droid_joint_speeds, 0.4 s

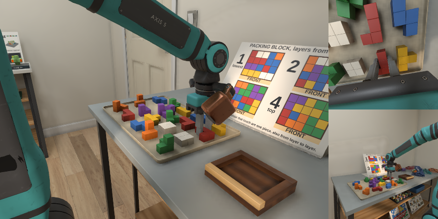R joints 17 -8 125 0 63 87, 510 -134 21, 0 0 -100, 97 -24 0, 25. Camera -19 -463 321, 68 64 -35, 68 -73 0

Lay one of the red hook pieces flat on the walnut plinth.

[0.00, -0.02, -0.03, 0.00, 0.05, 0.00, 1.00]
